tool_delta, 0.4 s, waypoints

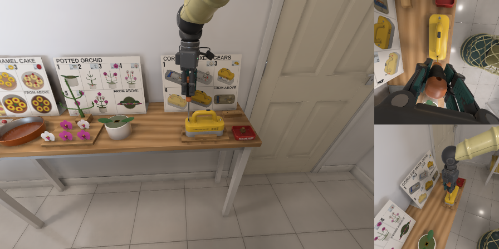R 7 277 593, -2 100 0, -18 -1 -98, 31. Camera 515, 0 61 79, 100 0 0

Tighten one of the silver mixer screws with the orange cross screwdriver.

R498499488500501454491
